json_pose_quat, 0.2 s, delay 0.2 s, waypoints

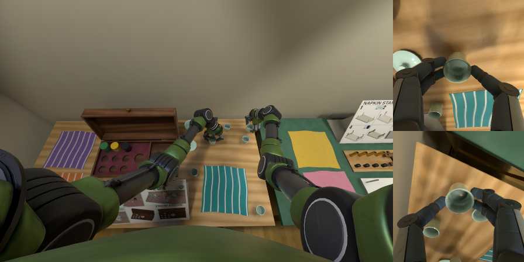R 658 -325 76, 0 0 -100, -85 -53 0, 38, tips 0 -27 145, 12 28 146, -12 28 146. L 547 -78 87, 0 0 -100, -20 -98 0, 38, tips 0 27 145, 12 -28 147, -12 -28 147. Base. Head 3 60. Camera 102 1 963, 49 3 -87, 5 -100 0
{"right": {"position": [0.658, -0.325, 0.076], "rotation": [0.000, -0.874, 0.486, -0.002], "gripper": 0.038, "thumb": [0.000, -0.027, 0.145], "index": [0.012, 0.028, 0.146], "middle": [-0.012, 0.028, 0.146]}, "left": {"position": [0.547, -0.078, 0.087], "rotation": [0.001, -0.995, 0.100, 0.000], "gripper": 0.038, "thumb": [0.000, 0.027, 0.145], "index": [0.012, -0.028, 0.147], "middle": [-0.012, -0.028, 0.147]}, "base": [0.000, 0.000, 0.000], "head": [0.051, 1.051]}

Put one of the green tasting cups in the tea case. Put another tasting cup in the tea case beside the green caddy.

{"right": {"position": [0.648, -0.316, 0.151], "rotation": [0.002, -0.877, 0.480, 0.000], "gripper": 0.023, "thumb": [0.000, -0.020, 0.143], "index": [0.012, 0.021, 0.145], "middle": [-0.012, 0.020, 0.145]}, "left": {"position": [0.547, -0.058, 0.184], "rotation": [0.001, -1.000, 0.019, 0.000], "gripper": 0.025, "thumb": [0.000, 0.019, 0.143], "index": [0.012, -0.022, 0.145], "middle": [-0.012, -0.021, 0.145]}, "base": [0.000, -0.001, 0.000], "head": [0.052, 1.050]}
